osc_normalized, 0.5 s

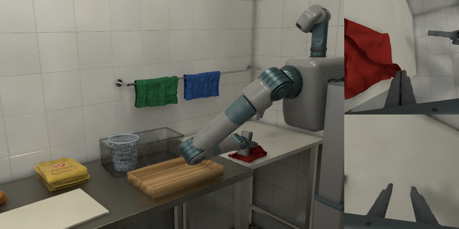R 673 -320 160, 25 10 -96, 39 -92 1, 46. L 448 -57 84, 35 -88 -33, 12 -31 94, 2. Base. Camera -841 1286 710, 83 -51 -24, -53 -85 -2

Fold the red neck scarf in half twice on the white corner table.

[0.000, 0.000, 0.000, 0.000, 0.000, 0.000, 0.29, -0.066, 0.192, -0.105, 0.186, 0.057, -0.087, 1.00, 0.000, 0.000, 0.000]
